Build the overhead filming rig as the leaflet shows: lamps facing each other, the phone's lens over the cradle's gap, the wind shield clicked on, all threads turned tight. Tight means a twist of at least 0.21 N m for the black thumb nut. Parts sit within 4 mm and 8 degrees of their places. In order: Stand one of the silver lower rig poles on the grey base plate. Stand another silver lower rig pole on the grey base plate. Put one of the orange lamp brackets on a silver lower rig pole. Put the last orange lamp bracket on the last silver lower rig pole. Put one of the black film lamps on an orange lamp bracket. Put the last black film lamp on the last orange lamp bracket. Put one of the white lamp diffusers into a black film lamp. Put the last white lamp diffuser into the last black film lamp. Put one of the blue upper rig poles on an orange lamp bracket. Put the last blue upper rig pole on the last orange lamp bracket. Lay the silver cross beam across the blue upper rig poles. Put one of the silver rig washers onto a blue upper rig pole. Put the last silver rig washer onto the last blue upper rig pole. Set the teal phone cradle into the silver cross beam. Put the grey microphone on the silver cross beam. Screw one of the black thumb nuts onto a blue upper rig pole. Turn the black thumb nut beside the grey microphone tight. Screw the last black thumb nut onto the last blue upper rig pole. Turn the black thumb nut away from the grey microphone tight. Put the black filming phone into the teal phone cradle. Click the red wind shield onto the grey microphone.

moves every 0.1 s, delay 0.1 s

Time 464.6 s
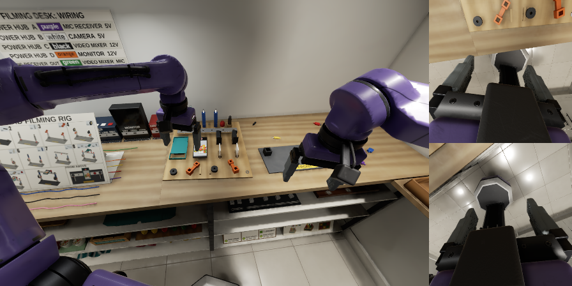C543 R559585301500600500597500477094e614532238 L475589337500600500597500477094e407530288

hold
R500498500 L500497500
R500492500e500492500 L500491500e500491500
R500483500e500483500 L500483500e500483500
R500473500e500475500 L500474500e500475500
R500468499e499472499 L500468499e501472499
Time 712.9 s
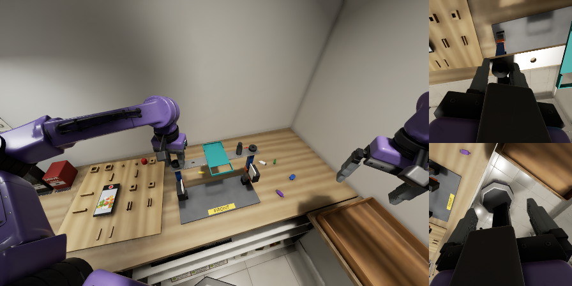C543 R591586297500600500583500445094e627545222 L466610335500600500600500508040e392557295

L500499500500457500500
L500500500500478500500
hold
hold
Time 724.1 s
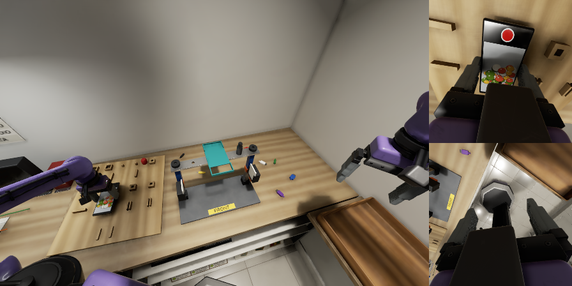C543 R591585297500600500584500445094e627545222 L383660331500600500598500519070e370573254

L544457505
L548457505
L549457506
L548457506
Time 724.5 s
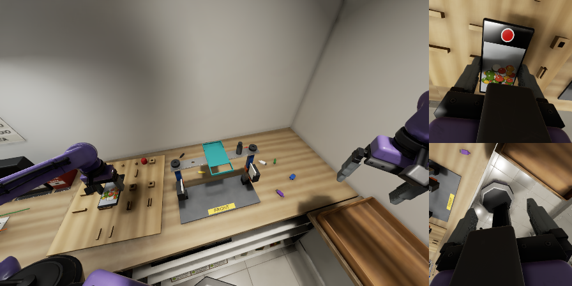C543 R591585297500600500584500445094e626545222 L398645332499600500598500520070e370572256

L548457506500499499500
L548458505
L549457506500499500500
L549458506
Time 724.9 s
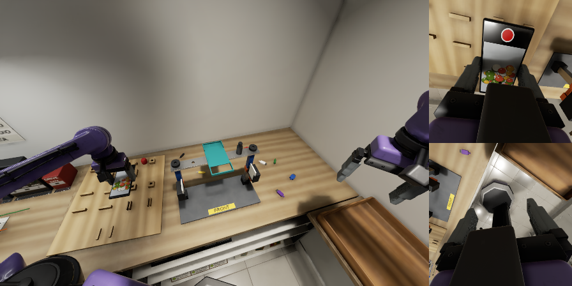C543 R591585297500600500584500445094e626545222 L414630334500600501598500521070e371574264

L548457506500499500500
L548458506
L548457505
L549459505
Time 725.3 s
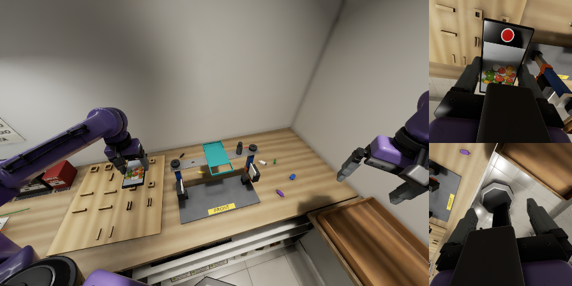C543 R591585297500600500584500445094e626545222 L431615336500600500598500522070e376578278

L552466506500499500500
L555475507
L559485507e535497546
L561493507500499500500e539500543
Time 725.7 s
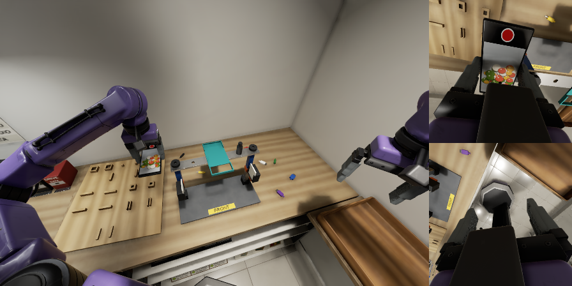C543 R591585297500600500584500445094e626545222 L449604339500600500597500523070e387577294

L563498506
L564500507500499499500
L564500507500499499500
L564501507501499499500
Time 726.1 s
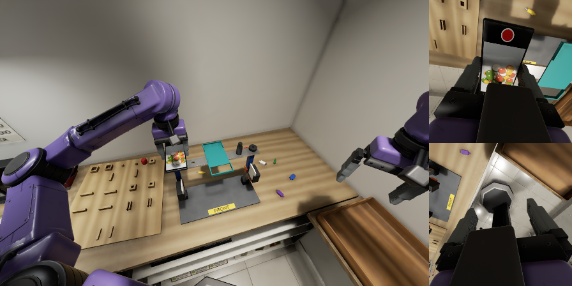C543 R591585297500600500583500445094e626545222 L472604341499600499597501524070e403576308

L563503507501499499500
L561505507501499499500
L554508506e545501516
L543510504501499499500e536505511
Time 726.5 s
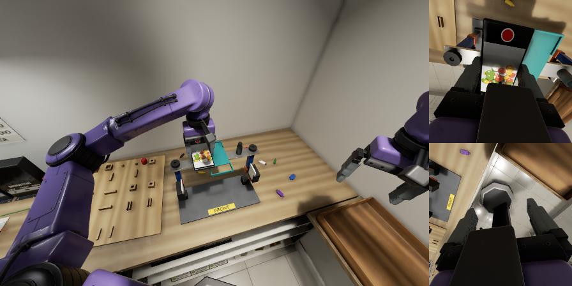C543 R591585297500600500583500445094e626545222 L493605343499600499597501525070e421573316

L526508503e522506506
L512504501e511505503
Le503504501
L499500500
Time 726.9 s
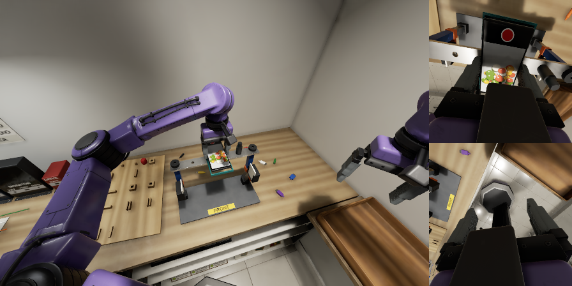C543 R591586297500600500584500445094e626545222 L502607344500600500597500526070e426575317

hold
hold
L500501500
L500503500
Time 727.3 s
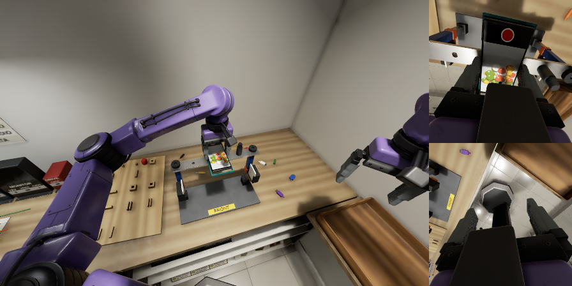C543 R591586297500600500584500445094e627545222 L502608344500600500597500526070e426577317

L500505500
L500505500
L500505500
L500504500
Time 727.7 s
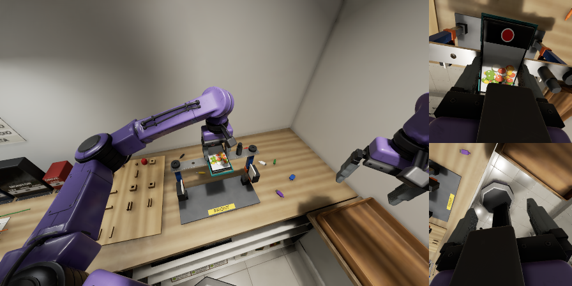C543 R591586297500600500583500445094e627545222 L503610345500600500597500526070e426578317

L500504500
L500503499
hold
hold
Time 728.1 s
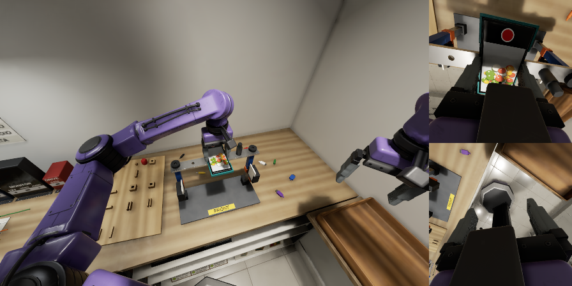C543 R591586297500600500584500445094e627545222 L503611345500600500597500526070e426578317

hold
L500501500500500500515
hold
hold
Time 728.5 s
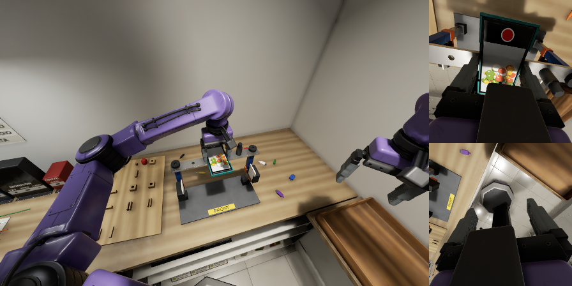C543 R591586297500600500584500445094e627545222 L503611345500600500597500526085e426578317

hold
L500499500
L499491500
L496482502500501500500
L486481506500505500500
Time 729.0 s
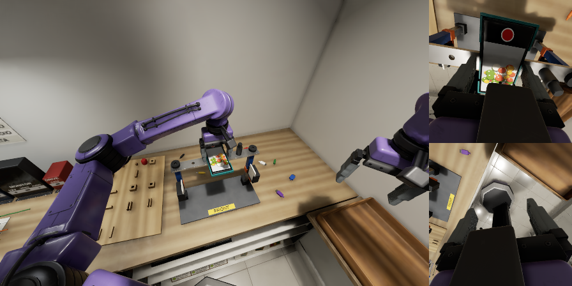C543 R591586297500600500583500445094e627545222 L502609345500600500597500525085e426576317

L473487511500511500500e484498496
L460495516500516500500e474509493
L451499520500520500460e470512491
L447500522499521500460e467507489
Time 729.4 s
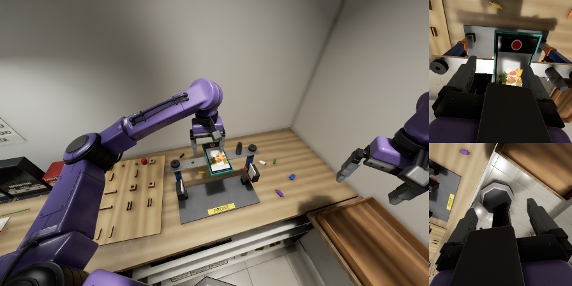C543 R591586297500600500584500445094e626545222 L490605350500600501600500509074e418577315

L447502521499521501470e469503488
L449504520500519501500
L452509519500517501500
L456516518500516500500
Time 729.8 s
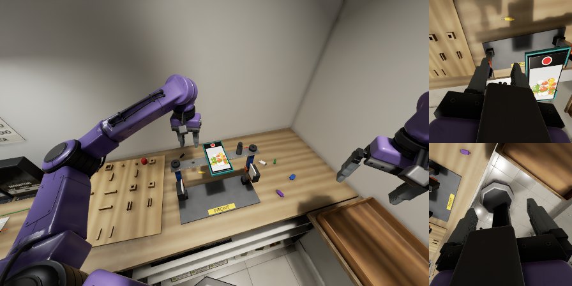C543 R591585297500600500584500445094e626545222 L472606357500600500599500484044e408579311

L459523517500517500500
L458530517500518500500
L456534518500519501500e480515485
L453537519500519501500
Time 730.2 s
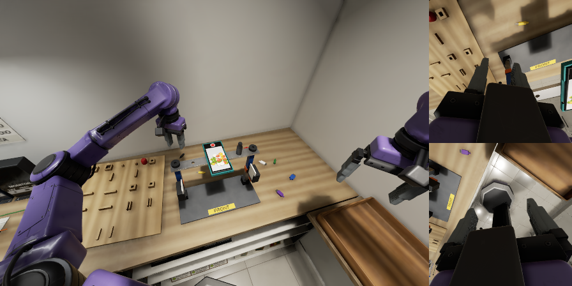C543 R591585297500600500584500445094e626545222 L457616363500600500593499464044e401585306

L453537520501519501500
L452538520501519500500
L452538519500519500500
L452537519500519500500
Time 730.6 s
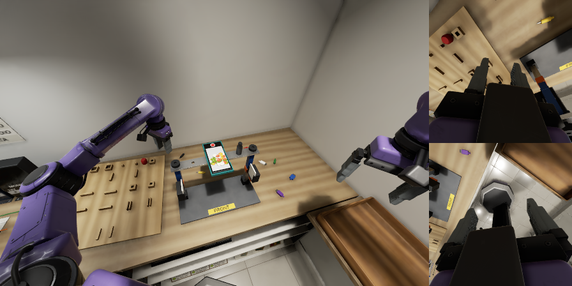C543 R591585297500600500584500445094e626545222 L441629370500600500582500443044e396590301

L452537519500519500500
L453537519501519500500e495505495
L453537520501519500500e497503496
L453537520501519500500e501505499
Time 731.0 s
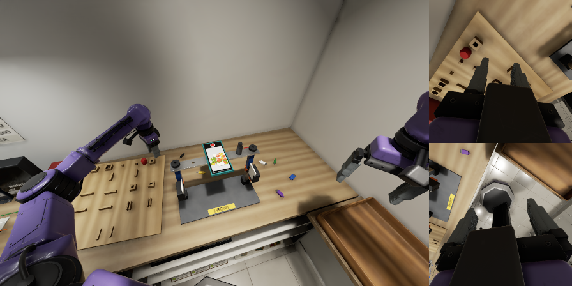C543 R591585297500600500584500445094e626545222 L424642377500600499567499426044e394593299

L452537520501519500500e506510502
L453538519501519500500
L456536518501518501500
L469525513501513501500e510500507
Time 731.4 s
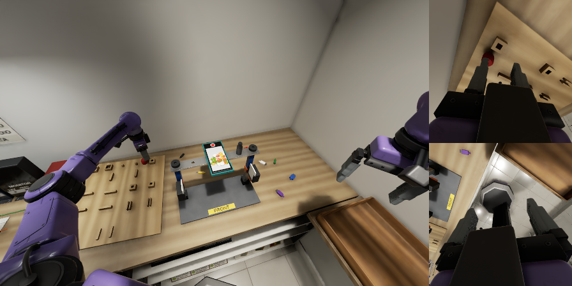C543 R591585297500600500584500445094e627545222 L407656384501600499548499413044e398596301

Le505498505
hold
hold
hold
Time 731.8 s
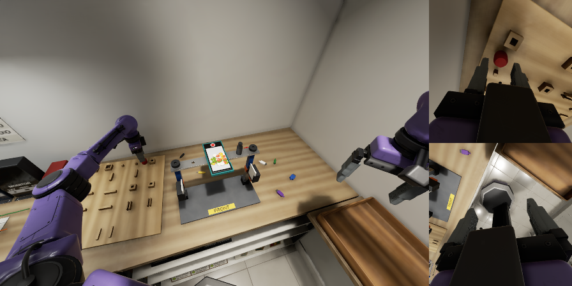C543 R591585297500600500584500445094e626545222 L403658385500600500543500410044e399595302

hold
hold
L500510500
L501519500
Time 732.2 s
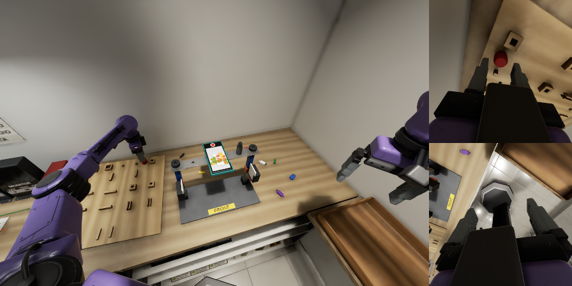C543 R591585297500600500583500445094e626545222 L403659386500600500543500410044e399596302

L501526500
L501525501
L500517500
L500508500
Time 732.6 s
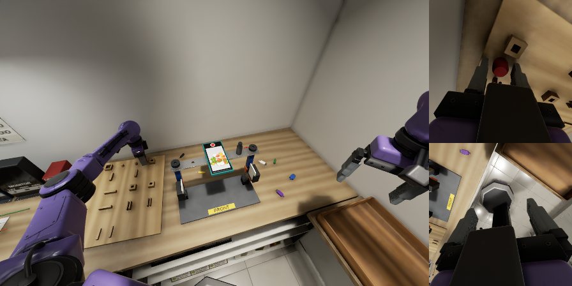C543 R591585297500600500584500445094e626545222 L404668386500600500543500410044e401598303

hold
hold
hold
L500500500500500500460
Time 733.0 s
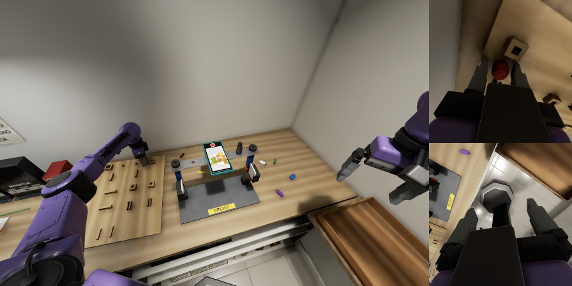C543 R591585297500600500584500445094e626545222 L404668386500600500543500410044e401598303

L500500500500500500460
L500500500500500500471
hold
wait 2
L502486499
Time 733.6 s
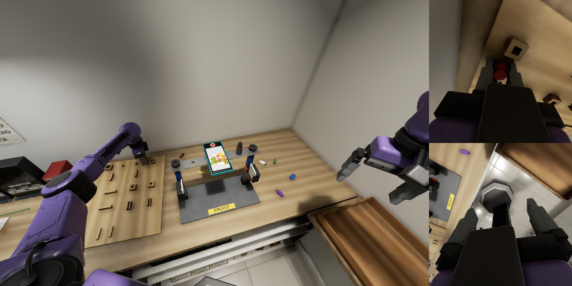C543 R591585297500600500584500445094e626545222 L404668386500600500543500410028e401598303

L506473498
L517463495e488491494
L529462491
L541463488
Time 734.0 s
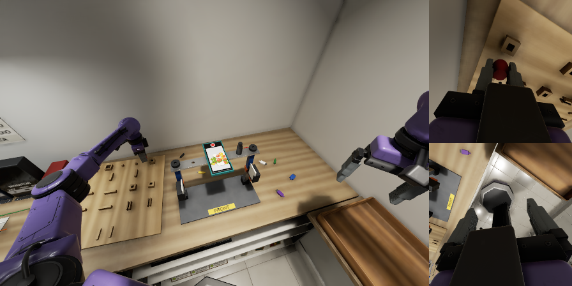C543 R591585297500600500584500445094e627545222 L409657384500600501543501410028e398595301

L547463486499499500500
L552463485e498491500
L552463484e501492502
L553462485499499499500e505491506
